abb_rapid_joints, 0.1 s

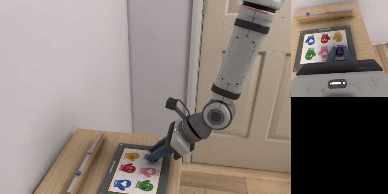R joints -24 52 112 52 -35 162, 655 159 28, 71 -17 -69, -24 -97 0, 24. Torso joints 536. Camera 683 790 548, -1 -88 -48, -100 2 -1
MoveAbsJ [-24.4,51.6,111.7,51.9,-34.8,161.8], vmax, fine, tool0;
g_MoveTo 24.2;
Set_torso [535.6];

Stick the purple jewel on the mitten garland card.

MoveAbsJ [-24.9,48.2,113.7,54.3,-34.0,159.6], vmax, fine, tool0;
